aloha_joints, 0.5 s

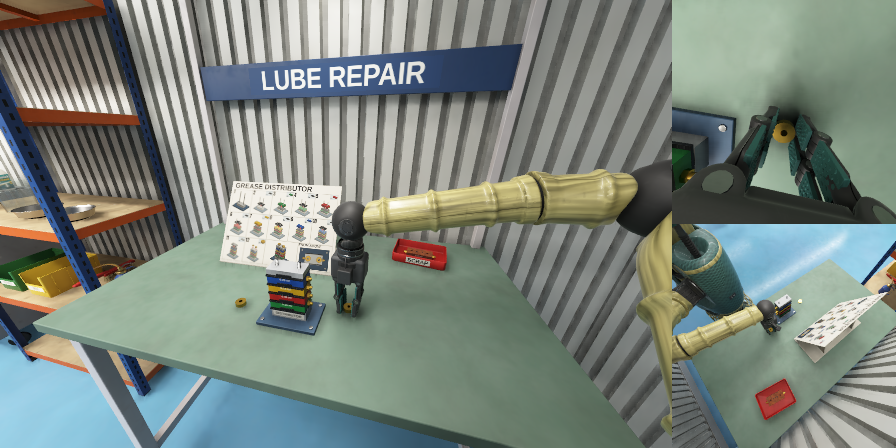R joints 126 35 67 117 -64 -77 -86, 604 -49 24, 0 0 -100, -36 -93 0, 25. Torso joints 409. Base. Camera 143 -3 435, 93 -2 -38, -3 -100 0
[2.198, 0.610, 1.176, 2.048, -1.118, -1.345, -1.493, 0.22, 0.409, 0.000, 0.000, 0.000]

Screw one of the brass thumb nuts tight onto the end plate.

[2.208, 0.617, 1.216, 2.030, -1.091, -1.391, -1.568, 0.14, 0.408, 0.000, 0.000, 0.000]
